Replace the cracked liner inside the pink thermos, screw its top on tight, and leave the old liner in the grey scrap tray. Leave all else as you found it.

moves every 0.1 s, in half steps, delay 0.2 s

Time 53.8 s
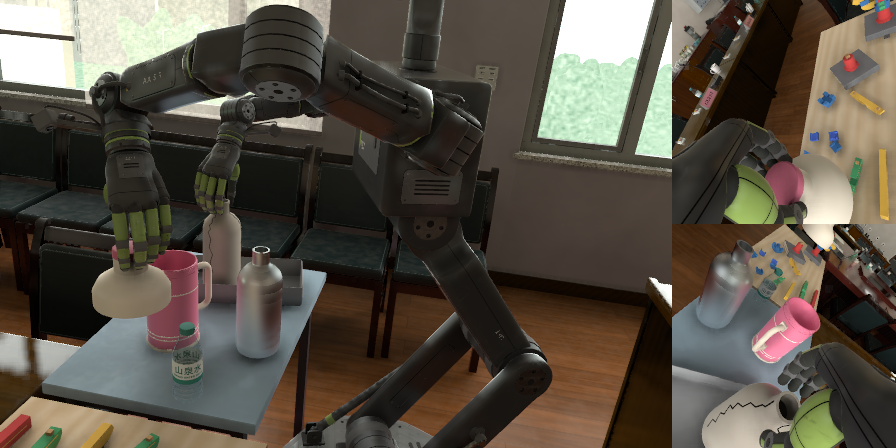C521 R445612559500600500475500403051t515514625i521580626m504580625r487580622l472582609e495561642 L435586430501600500457500590040t515482624i521428625m504427626r488434622l473432609e487514419

hold
R501488499
R501478499
R501460499
R503448497
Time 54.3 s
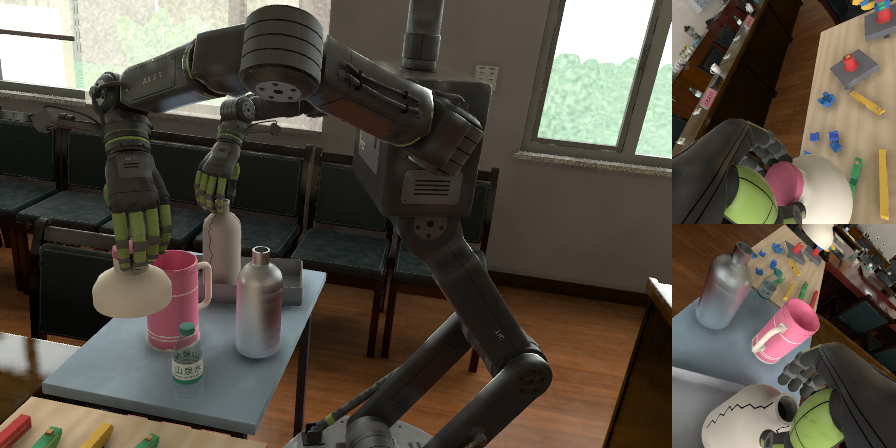C521 R445610559500600500476500403051t515514625i521580626m504580625r487580622l472582609e495561642 L435586430501600500457500590040t514482624i521428625m504427626r488434622l473432609e487514419

R506448492500498500500
R509458480500496500500 Lt502486498
R518474458500492500500
R527488438500488500500
R536494419500486500500
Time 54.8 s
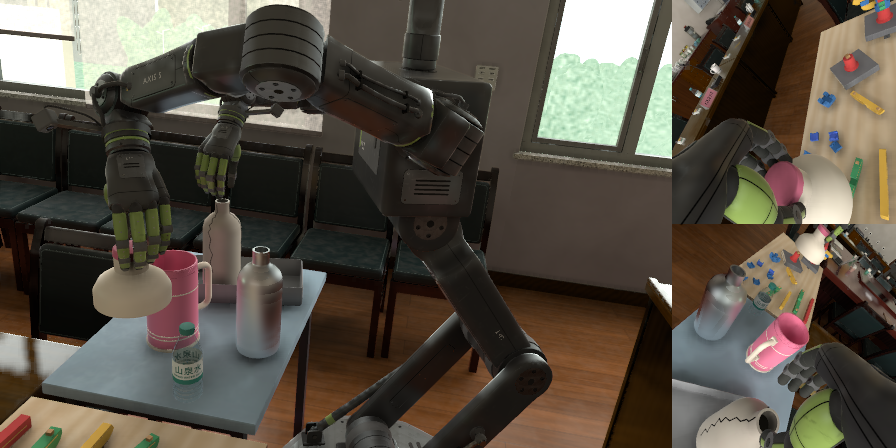C521 R447599554499600500479500402051t515514625i521580626m504580625r487580622l472582609e491561640 L435586430501600500457500590040t515482624i521428625m504427626r488434622l473432609e487514419

R542498405500484500500e436536448
R545498399500482500500
R543498398500482500500
R545498399500482500500
R545496399499482501500
